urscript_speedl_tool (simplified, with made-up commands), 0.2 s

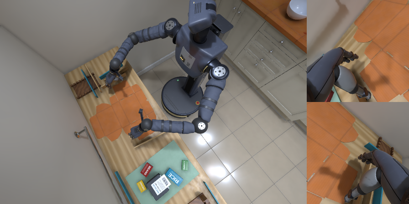R -358 1065 513, 15 99 9, -85 17 -49, 96, tips 15 -12 123, 21 106 124, 4 106 125, -13 107 122, -28 104 102. L -159 1073 134, 13 99 4, 95 -14 29, 96, tips 15 10 124, 21 -101 126, 4 -104 125, -13 -105 122, -28 -103 103. Base. Camera 1995, -5 95 31, 100 5 0

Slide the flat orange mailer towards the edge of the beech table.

right: speedl(in_tool([-0.010, 0.050, 0.031, 0.01, 0.01, 0.04]), a=5)
right: rq_move(0)
right: set_thumb([0.000, 0.000, 0.000])
right: set_index([0.000, 0.000, 0.000])
right: set_middle([0.000, 0.000, 0.000])
right: set_ring([0.000, 0.000, 0.000])
right: set_little([0.000, 0.000, 0.000])
left: speedl(in_tool([0.026, -0.029, 0.015, -0.09, 0.09, -0.56]), a=5)
left: rq_move(0)
left: set_thumb([-0.004, 0.006, -0.002])
left: set_index([0.000, -0.007, -0.001])
left: set_middle([-0.001, -0.007, 0.000])
left: set_ring([0.001, -0.008, 0.000])
left: set_little([0.000, -0.005, -0.003])
set_base([0.000, 0.000, 0.00])
